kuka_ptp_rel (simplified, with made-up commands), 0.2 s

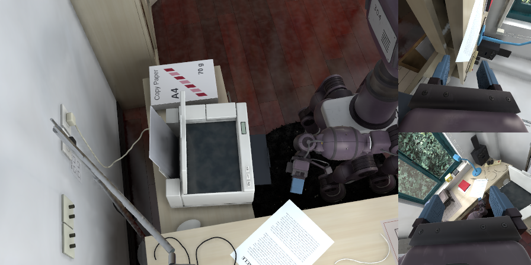R joints 93 46 -24 119 84 -67 -126, 477 23 833, 35 88 -33, 80 -46 -38, 94. L joints 3 3 -7 102 -66 -78 -13, 493 360 170, 37 87 -33, 16 30 94, 57. Torso joints 234. Camera 822 846 1658, -1 -47 -88, -98 16 -7

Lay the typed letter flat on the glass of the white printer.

L: PTP_REL {A1 0.69, A2 0.87, A3 1.08, A4 -0.93, A5 1.11, A6 0.79, A7 0.05}
